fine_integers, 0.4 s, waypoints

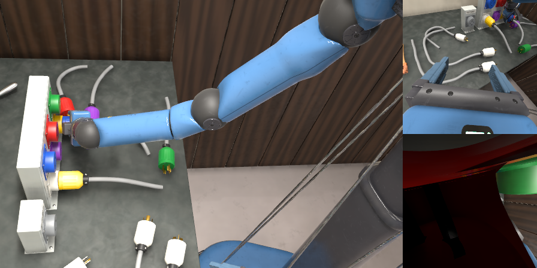R 567 -546 871, 10 -72 -68, -15 -69 71, 56. L 387 55 990, 61 -62 -50, -74 -67 -7, 94. Base. Camera 635 278 1909, -33 -53 -78, -93 34 16
56741,-54556,87142,23266,-1234,1954,5624,38662,5481,98993,22266,-10377,13287,9400,0,0,0

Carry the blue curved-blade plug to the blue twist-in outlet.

56683,-54578,87136,24475,-1526,2248,5624,38634,5470,99017,22265,-10380,13294,9400,-1,-15,0
